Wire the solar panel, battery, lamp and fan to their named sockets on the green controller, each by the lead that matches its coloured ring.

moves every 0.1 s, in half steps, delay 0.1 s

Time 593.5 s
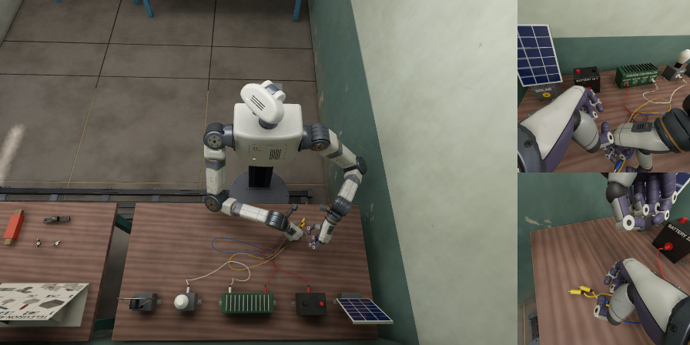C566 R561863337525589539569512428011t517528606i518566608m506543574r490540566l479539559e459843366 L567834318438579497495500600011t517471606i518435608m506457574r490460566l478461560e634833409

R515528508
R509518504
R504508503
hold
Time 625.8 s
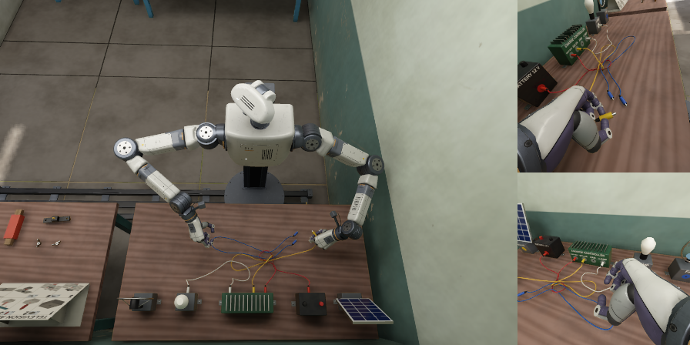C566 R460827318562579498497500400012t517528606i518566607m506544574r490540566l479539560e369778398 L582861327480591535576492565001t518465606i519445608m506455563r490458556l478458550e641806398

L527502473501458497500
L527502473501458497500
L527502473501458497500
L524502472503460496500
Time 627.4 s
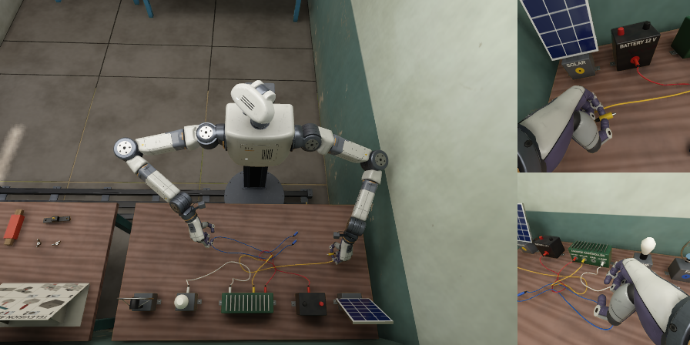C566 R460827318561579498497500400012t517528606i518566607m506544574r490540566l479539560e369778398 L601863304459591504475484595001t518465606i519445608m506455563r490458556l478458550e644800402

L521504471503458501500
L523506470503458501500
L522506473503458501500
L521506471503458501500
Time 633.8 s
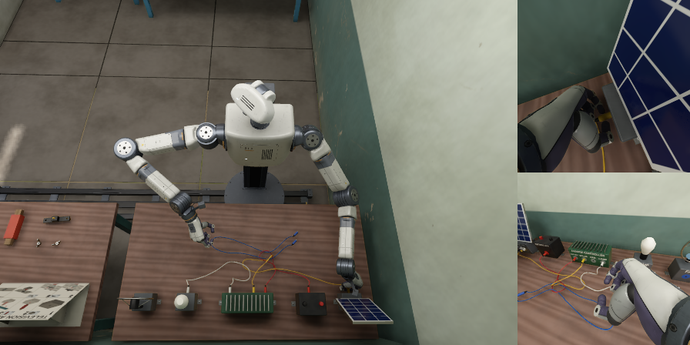C566 R460827318561579498497500400012t517528606i518566607m506544574r490540566l479539560e369778398 L618871264477590462404474496011t518472606i518437608m507455563r490458556l477457550e613821365

Lt500499500m500501508r500501507l501502506
Li500501500m500500506l501500502
Lr500501504l500500502
Lm500500502r500500502l500500502
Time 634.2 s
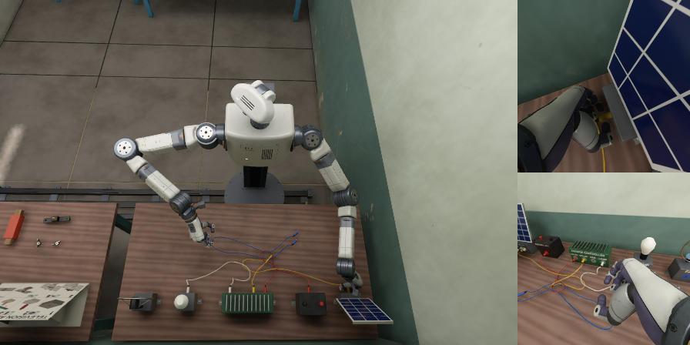C566 R460827318561579498497500400012t517528606i518566607m506544574r490540566l479539560e369778398 L618871264477590462404474496012t517472606i518434608m507457573r490459564l478460556e613821365

Lr500500502
hold
R504502500500498500500 L499498503l501500501
R524506499499490503500 L499490512498502496500
R548514498500482504500 L498480523495504494500
R574520496500478504500 L499468537493506490500l500501501e542498543
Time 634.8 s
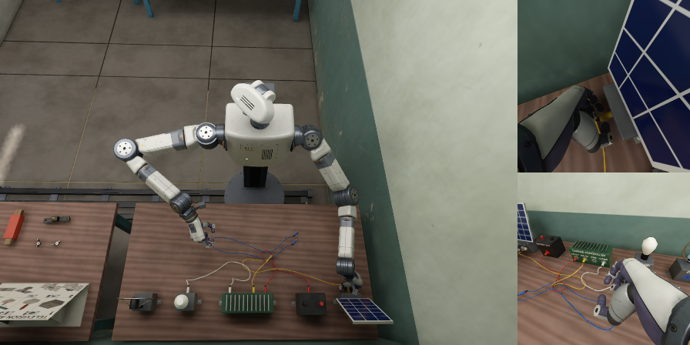C566 R461827318561579500499500400012t517528606i518566607m506544574r490540566l479539560e369778397 L618870265478590462403475496011t517472606i518434608m507457574r490460566l479460559e614821365

R589526495501478506500 L494458550490508489500
R603530495499478507500 L487446563489510488500
R607534495498478505500 L477440570486510487500
R610536496498478505500e560534402 L468436570486510487500
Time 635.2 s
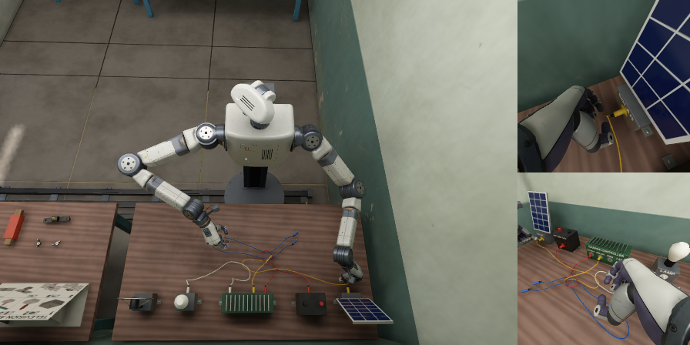C566 R478832317557582509515501401012t517528606i518566607m506544574r490540566l479539560e375783380 L617862274483589457402482502011t517472606i518434608m507457574r490460566l479461559e623820376

R608538496498478505500e570528404 L460438567486512487500
R610538496498478505500 L450440566487512488500
R609540494498478505500 L446446561487512488500
R608540496497478504500 L448454551486512489500
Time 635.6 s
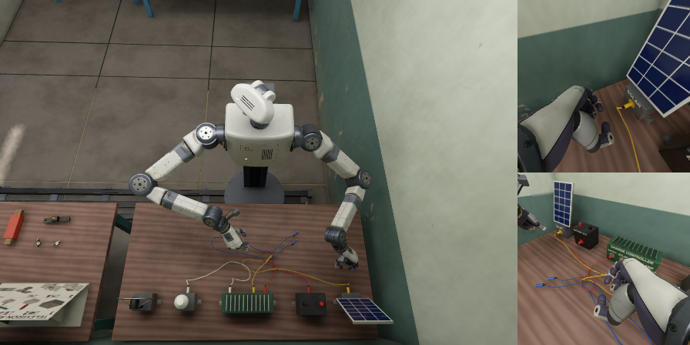C566 R499840317552584517530501405012t517528606i518566607m506544574r490540566l479539560e389790361 L610849288488586450401492511011t517472606i518434608m507457574r490460566l478461559e631818386

R608542496496478505500 L457466540486512489500e514486520
R606544497496478505500 L475482522
R606546497496478506500e599518443
R605552498498478505500
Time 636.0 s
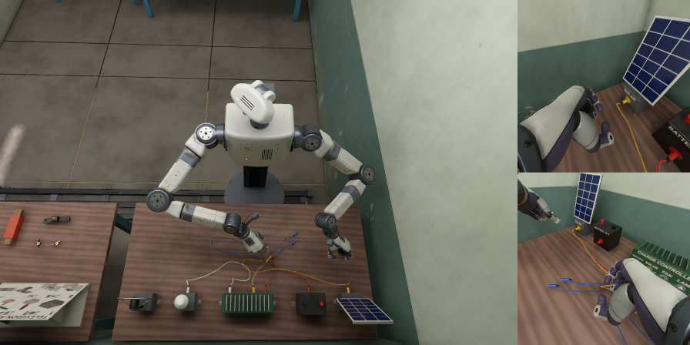C566 R520848316546586523544500410012t517528606i518566607m506544574r490540566l479539560e407796347 L601842296490582443402500518011t517472606i518434608m507457574r490460566l478461559e634815390

R603552499497478504500
R600558503496478505500 L500500500500502500500
R592556505496478505500
R570550505495480503500e581510483
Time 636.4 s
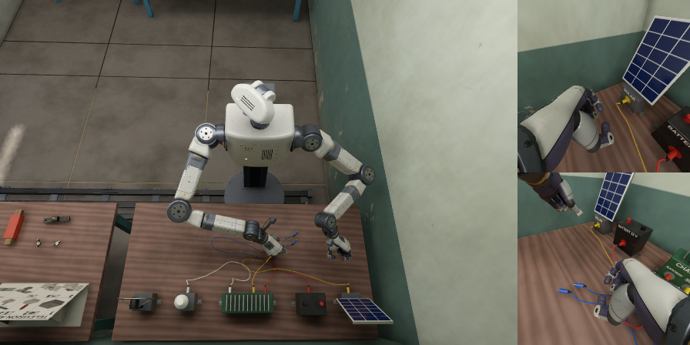C566 R541859317539588528558501418012t517528606i518566607m506544574r490540566l479539560e428800339 L601842296489582444402500519011t517472606i518434608m507457574r490460566l478461559e634815390

R545540504496484502500
R524526503496490502500
R512512501498494501500
R503506501
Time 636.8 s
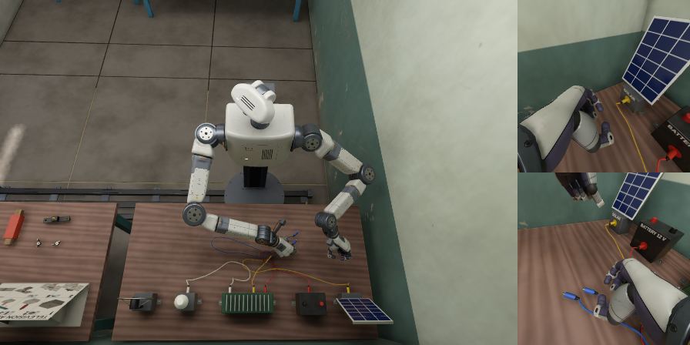C566 R552868318534589531567500426012t517528606i518566607m506544574r490540566l479539560e441802336 L601842296489582444402500519011t517472606i518434608m507457574r490460566l478461559e634815390

hold
R501500502
hold
hold
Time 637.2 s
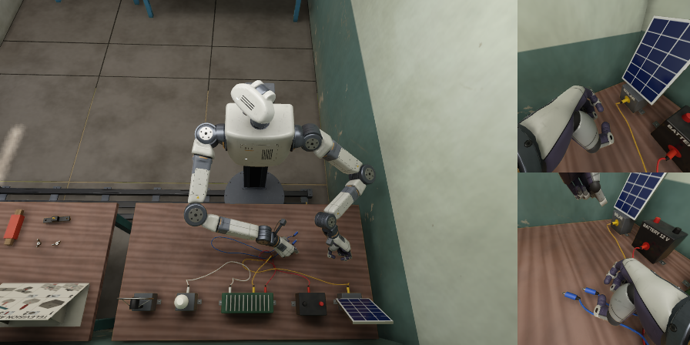C566 R552868318533589531568500427012t517528606i518566607m506544574r490540566l479539560e441802336 L601842296489582444402500519011t517472606i518434608m507457574r490460566l478461559e634815391

R503502501
R512514505
R523526511
R529536512
R523536511
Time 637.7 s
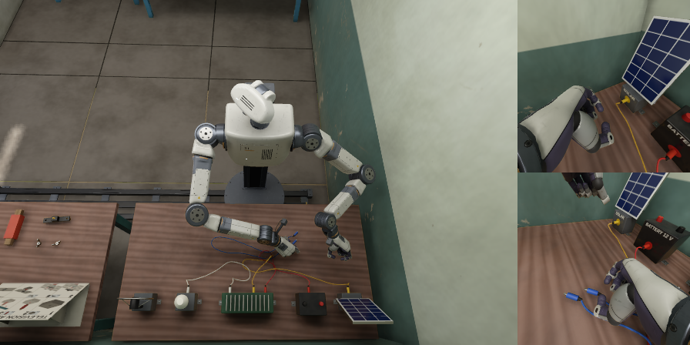C566 R554871319533589531568500427012t517528606i518566607m506544574r490540566l479539560e444804336 L601842296489582444402500519011t517472606i518434608m507457574r490460566l478461559e634815391

R515534508
R508530507
R505526504
R501520502
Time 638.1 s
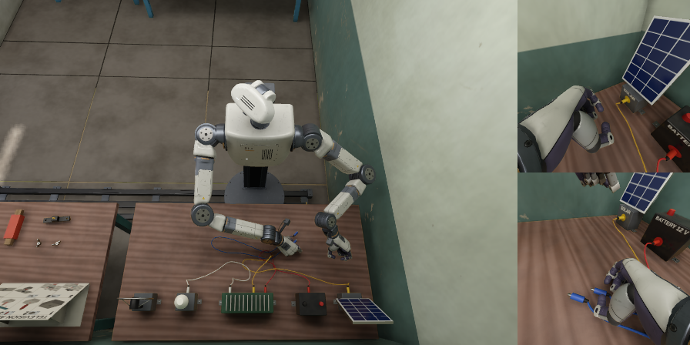C566 R558877320533589531568500427012t517528606i518566607m506544574r490540566l479539560e448809338 L601842296489582444402500519011t517472606i518434608m507457574r490460566l478461559e634815390

R500510500
hold
hold
Rt500505500i500495500
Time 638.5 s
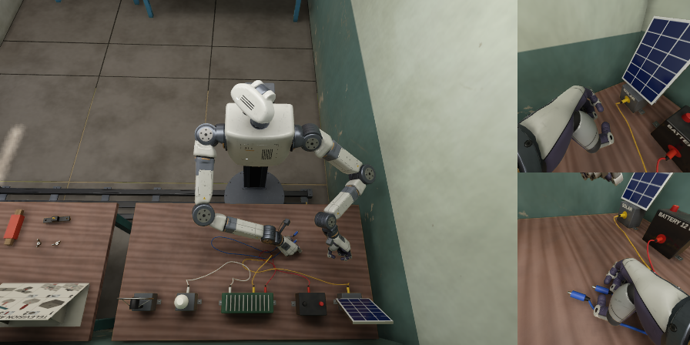C566 R558880321533589531568500427012t517528606i518566607m506544574r490540566l479539560e448810339 L601842296489582444402500519011t517472606i518434608m507457574r490460566l478461559e634815390

hold
Ri500495500
Ri501495500
Ri501495500
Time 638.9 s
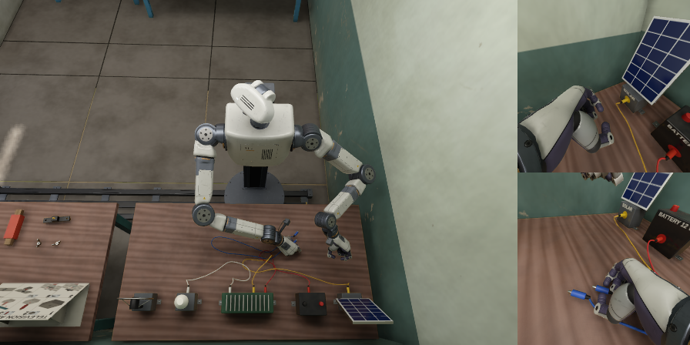C566 R558880321533589531568500427006t518531606i518561608m506544574r490540566l479539560e448810339 L601842296489582444402500519011t517472606i518434608m507457574r490460566l478461559e634815391

Rt500499500i501495500
Rt499497500i500495500
Ri500498500
Rt500508497i501493496m500500499r500500499l500500499
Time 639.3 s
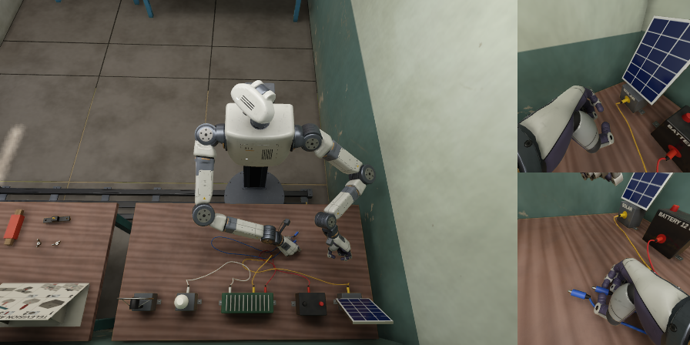C566 R558880321533589531568500427004t518531606i519556608m506544574r490540566l479539560e448810339 L601842296489582444402500519011t517472606i518434608m507457574r490460566l478461559e634815391

Rt502518491i503486490m500500497r500500497l501500497
Rt503526485i505480484
Rt502523486i504481486m500500497r500500497l501501497
Rt502519490i504484489m500500497r500500497l501501497
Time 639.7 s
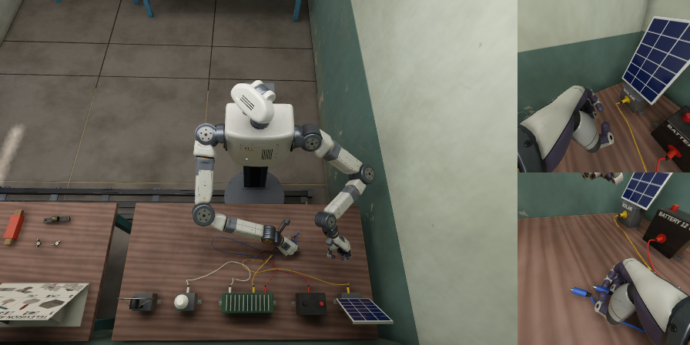C566 R558880321533589531568500427000t518534606i519555607m506544571r490540563l479539557e448810339 L601842296489582444402500519011t517472606i518434608m507457574r490460566l478461559e634815391

Rt501514493i503487492m500500497
Rt501516492i503485491m500500497r500500497l500500498
Rt502518490i504483489m500500497l500500498
Rt502521488i504481487m500500497r500501497l500500498
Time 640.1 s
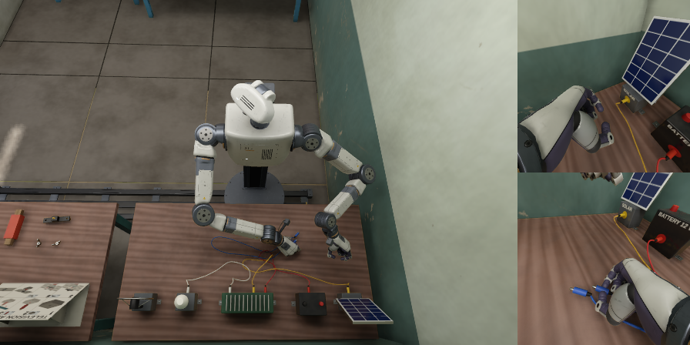C566 R558880321533589531568500427000t518535606i519555608m506544567r490540560l479540554e448810339 L601842296489582444402500519011t517472606i518434608m507457574r490460566l478461559e634815391

Rt503524484i505478483m500500497l500501498
R499494498501502502500t503525483m500500497r500501498
R497482499501508502500i505477482m500501498r499501498
R491466496501522502500t503523485i505478484l500501499e478506505
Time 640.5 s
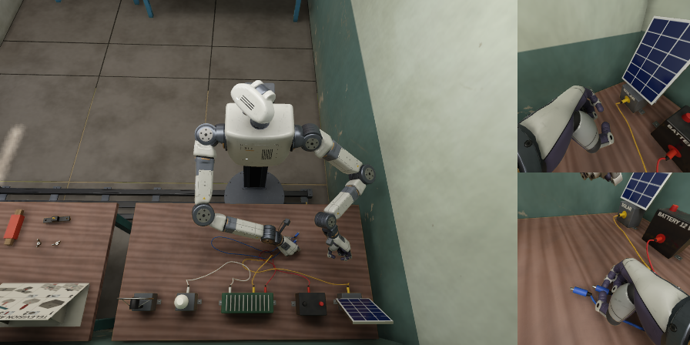C566 R558879321533589531567501426000t518535606i519555608m507544564r490541557l479541552e448810339 L601842296489582444402500519011t517472606i518434608m507457574r490460566l478461559e634815391

R481458494501534502500t502519488i504482487m500501498e470516511
R470456486501542502500t501515491i503485490r500501498l500501499e464520514
R464462482501542502500t501512493i503488492m500501499l500501499e467520515
R458468479501542502500t501515492i503486491r500502499e469518514
